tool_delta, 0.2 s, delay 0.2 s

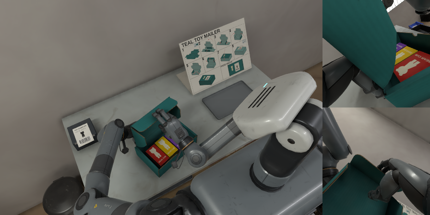R -68 853 587, -60 33 72, -21 -94 26, 57, tips 16 13 123, 27 88 121, 6 84 124, -13 40 65. L -146 1018 609, 26 96 11, -70 27 -67, 85, tips 17 5 124, 28 -97 125, 6 -97 125, -13 -41 67. Base. Camera 1074, -5 79 61, 100 7 0

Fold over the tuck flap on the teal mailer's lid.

R504499496502501500497t500500500i499492504m500499500r500500500 L500500500500500500501t500500500i500500500m500500500r500500500 B500500500
